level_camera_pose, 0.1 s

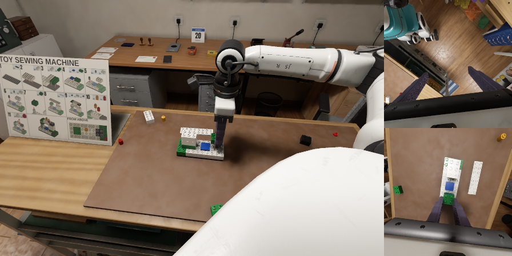R 87 421 409, 0 100 0, 13 0 99, 30. L -454 99 -147, 0 100 0, -73 0 -68, 128. Base. Head -43 43. Camera 1373, 0 68 73, 100 0 0
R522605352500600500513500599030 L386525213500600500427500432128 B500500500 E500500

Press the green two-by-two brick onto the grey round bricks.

R522605352500600500513500599044 L387525214500600500427500432128
